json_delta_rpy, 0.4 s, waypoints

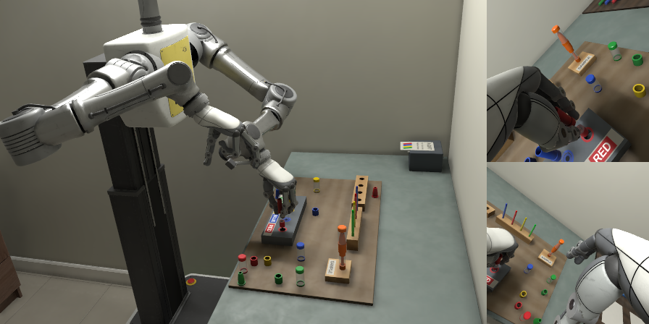R 408 -387 325, 0 0 -100, 100 0 0, 104, tips 9 -10 133, 26 112 135, 7 113 135, -11 43 71. L 486 -247 102, 2 -1 -100, -94 34 -2, 7, tips 16 -37 134, 26 -61 136, 7 -59 135, -11 -47 60. Camera 770 -1354 793, -30 86 -42, 95 28 -10

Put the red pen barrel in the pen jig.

{"right": {"position": {"x": 0.1, "y": 0.1, "z": 0.0}, "rotation": {"roll": -0.1, "pitch": 0.0, "yaw": 0.0}, "thumb": {"thumb_x": 0.0, "thumb_y": 0.1, "thumb_z": 0.1}, "index": {"index_x": 0.1, "index_y": 0.1, "index_z": 0.0}, "ring": {"ring_x": -0.7, "ring_y": 0.3, "ring_z": 0.7}}, "left": {"position": {"x": -0.3, "y": -0.1, "z": -9.7}, "grip": 0.00, "thumb": {"thumb_x": -2.0, "thumb_y": -10.0, "thumb_z": -3.0}, "index": {"index_x": -1.4, "index_y": 6.5, "index_z": -2.2}, "middle": {"middle_x": -0.2, "middle_y": 3.2, "middle_z": -0.7}, "ring": {"ring_x": 0.0, "ring_y": -0.1, "ring_z": 0.0}}}
